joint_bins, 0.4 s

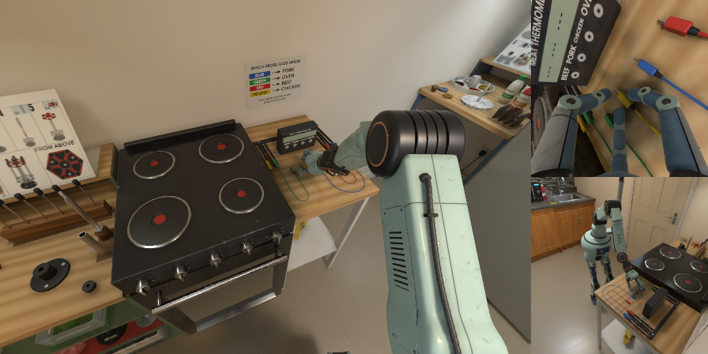R joints 8 46 90 111 19 51, 705 -25 27, 69 20 -69, -66 -20 -72, 28, tips 0 -22 147, 19 11 146, -19 11 146. Torso joints 278. Base. Camera 51 203 668, 68 -6 -73, -9 -100 0

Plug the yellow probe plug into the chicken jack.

128 134 126 138 129 118 33 128 133 128 125 126 128 131 126 128 128 128 128 128
